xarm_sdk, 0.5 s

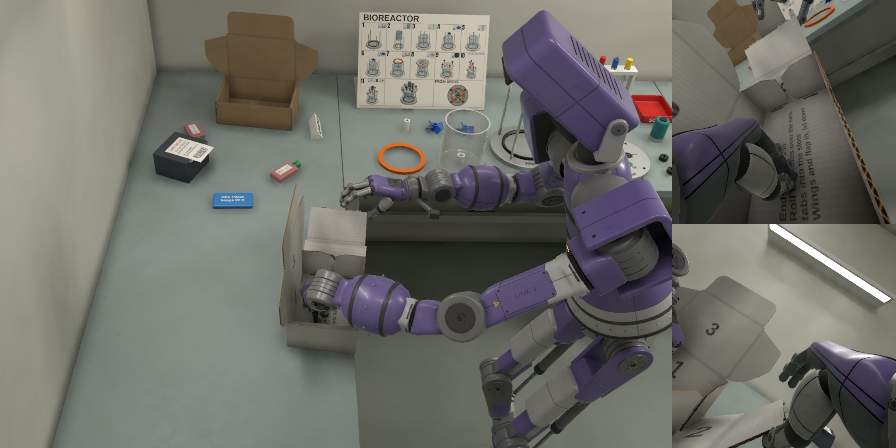R 483 -263 932, 75 9 -65, 65 6 76, 63, tips 15 7 124, 24 85 125, 6 85 125, -10 40 66. L 569 -6 816, -2 6 -100, -24 97 6, 0, tips 15 -42 123, 24 -47 124, 5 -46 123, -10 -43 56. Base. Camera 624 1122 2137, -5 -74 -67, -100 3 4
right.set_servo_cartesian([483.1, -263.3, 931.9, 130.6, -0.4, 96.2])
right.set_gripper_position(558)
right.move_thumb(14.7, 7.1, 124.3)
right.move_index(23.7, 85.0, 125.5)
right.move_middle(6.1, 85.1, 125.4)
right.move_ring(-9.7, 40.1, 65.8)
left.set_servo_cartesian([568.8, -5.7, 816.4, 176.6, -0.3, -166.3])
left.set_gripper_position(0)
left.move_thumb(15.1, -42.4, 123.5)
left.move_index(23.7, -46.7, 124.1)
left.move_middle(5.5, -45.6, 123.1)
left.move_ring(-10.0, -43.0, 55.9)
base.move(0.0, 0.0, 0.0)

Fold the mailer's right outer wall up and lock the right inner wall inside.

right.set_servo_cartesian([502.6, -186.9, 973.4, 142.3, -0.2, 96.5])
right.set_gripper_position(543)
right.move_thumb(15.5, 9.5, 124.3)
right.move_index(23.7, 85.2, 125.5)
right.move_middle(6.0, 85.6, 125.4)
right.move_ring(-9.7, 40.1, 65.9)
left.set_servo_cartesian([568.6, -2.9, 806.6, 176.2, -0.2, -166.2])
left.move_thumb(17.6, -59.6, 115.8)
left.move_index(21.3, -40.6, 121.4)
left.move_middle(5.2, -41.0, 120.5)
left.move_ring(-10.0, -42.6, 55.8)
base.move(0.1, 0.0, 0.0)
